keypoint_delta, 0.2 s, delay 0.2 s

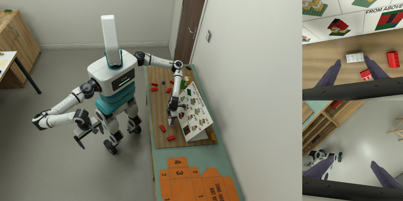R -328 1004 484, 0 100 0, -69 0 -72, 128. L 205 1279 813, -1 100 1, 18 1 -98, 81. Base. Camera 1336, 2 78 62, 100 -3 0

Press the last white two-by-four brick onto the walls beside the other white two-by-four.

R500500500500499501500499501 L501507493501499497505501497 B500500500
